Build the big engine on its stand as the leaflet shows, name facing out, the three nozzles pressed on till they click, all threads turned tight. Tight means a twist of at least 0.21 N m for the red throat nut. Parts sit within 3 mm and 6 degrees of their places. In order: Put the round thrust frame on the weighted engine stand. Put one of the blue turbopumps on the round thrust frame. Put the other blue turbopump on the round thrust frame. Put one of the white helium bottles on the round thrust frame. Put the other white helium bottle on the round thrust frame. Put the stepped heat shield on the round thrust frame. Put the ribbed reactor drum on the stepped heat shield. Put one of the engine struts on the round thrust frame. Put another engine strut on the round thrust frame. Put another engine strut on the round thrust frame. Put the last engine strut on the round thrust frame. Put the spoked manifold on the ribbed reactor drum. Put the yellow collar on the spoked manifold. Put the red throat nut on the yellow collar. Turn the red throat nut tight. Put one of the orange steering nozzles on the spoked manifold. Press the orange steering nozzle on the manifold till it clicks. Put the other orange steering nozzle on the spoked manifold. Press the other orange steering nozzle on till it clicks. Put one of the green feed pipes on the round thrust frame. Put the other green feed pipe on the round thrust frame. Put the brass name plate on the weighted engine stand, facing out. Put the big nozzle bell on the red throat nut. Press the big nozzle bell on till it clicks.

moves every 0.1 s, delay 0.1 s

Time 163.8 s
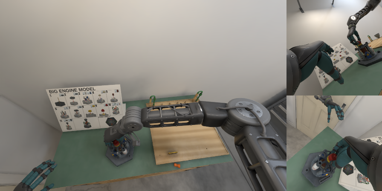C552 R467642288499600501401499489022t515529624i524567625m506566625r490542556e579578288 L403643252533564569472576442096t515512623i521394624m504394625r487393622e387579134

R500501499499537500500
R500500499499539500500
R500500499500541500500
R499500500500546500500
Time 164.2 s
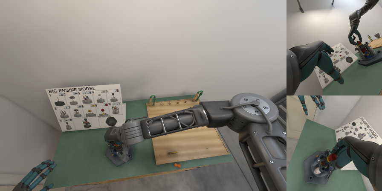C552 R467641287500600500408500539022t515529624i524567625m506565625r490542556e579572289 L403642252533565569472576442096t515512623i521394624m504394625r487393622e387579134

R499500500500553500500
R499500500500559500500
R499500500500561500500e450517498
R499500500500562500500
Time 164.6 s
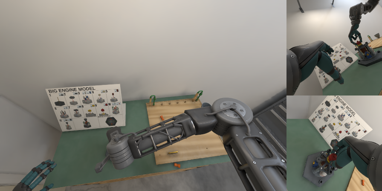C552 R467641287499600499448500586022t515528624i524566625m506565625r490542556e568579289 L403642252533565569472576442096t515512623i521394624m504394625r487393622e387579134

R499500500500562499500e444512491
R499500500500547499500e457503492
R500500500501524498500
R500500500
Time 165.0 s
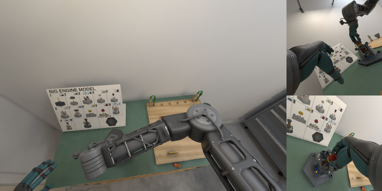C552 R467642287498600500524501597022t514528624i524566625m506565625r490542556e549584286 L403643252533564569472576442096t515512623i521394624m504394625r487393622e387579134

hold
hold
R500500501499497500500t502510497i499496499m500495498r500501500
R500500501499491500500t501503500i500499500m500499500r500501500
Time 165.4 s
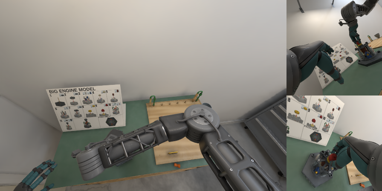C552 R467643287499600500529500596022t514528624i524566625m506565625r490542556e547584286 L403643252533564569472576442096t515512623i521394624m504394625r487393622e387579134

R500500501500473500500t500499500i500501500m500501500r500499500
R500500501500454500500t499497500i500504500m500504500r500499500e538481509
R501500501500443500500t500496500i500505500m500505500
R502500501500440500500i500503500e553481505
